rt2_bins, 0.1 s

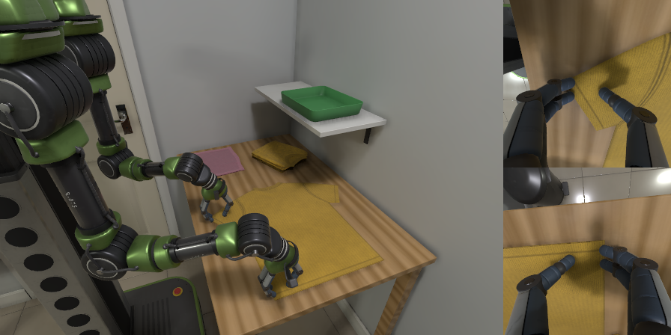R 473 -345 798, 0 0 -100, -100 -1 0, 36, tips 0 -27 145, 12 26 146, -12 26 146. L 378 2 798, 0 0 -100, 100 0 0, 35, tips 0 26 145, 12 -26 147, -12 -26 147. Base. Camera 269 -746 1457, 27 81 -52, 94 -33 -3

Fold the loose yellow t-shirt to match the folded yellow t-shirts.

0 129 128 127 128 128 128 201 128 128 128 128 128 128 128 128 128 129 128 127 128 128 128 204 128 128 128 128 128 128 128 128 128 128 128 128
